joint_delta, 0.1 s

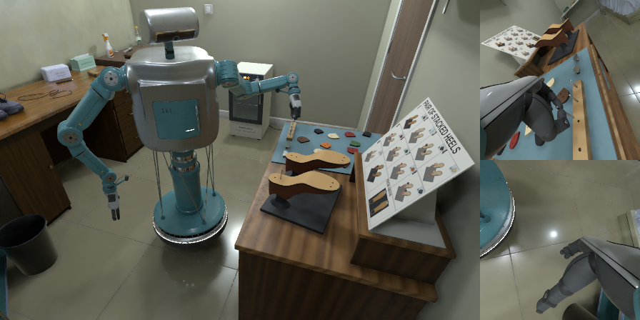R joints 31 51 -116 77 -15 -32 113, 108 -384 426, -49 -14 -86, 86 4 -50, 96, tips 15 -12 123, 21 106 124, 4 106 125. L joints -42 19 95 87 96 -93 -74, 16 625 819, 11 0 -99, -99 0 -11, 0, tips 18 -36 106, 19 -52 108, 7 -44 66. Torso joints 220. Base. Camera 1329 40 1476, -82 17 -55, 20 98 1

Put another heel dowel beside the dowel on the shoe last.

Rt500500500i500500500m500500500 L489501514562517491558500t501497499i500502499m500500500 B500500500
